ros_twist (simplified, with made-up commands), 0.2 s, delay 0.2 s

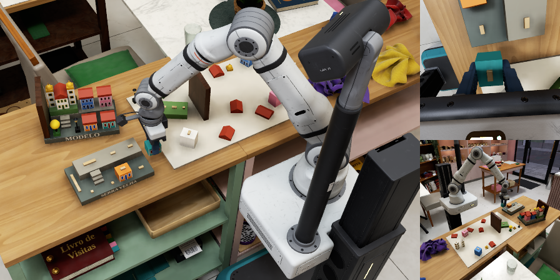R 414 353 101, 0 -1 -100, 100 -10 0, 35. Base. Camera -591 812 1437, 54 -36 -76, -50 -86 5

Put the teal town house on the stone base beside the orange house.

twist: {linear: {x: -0.006, y: 0.041, z: -0.050}, angular: {x: -0.03, y: -0.04, z: 0.10}}
gripper: {position: 0.025}
cmd_vel: {linear: {x: 0.000, y: 0.000}, angular: {z: 0.00}}
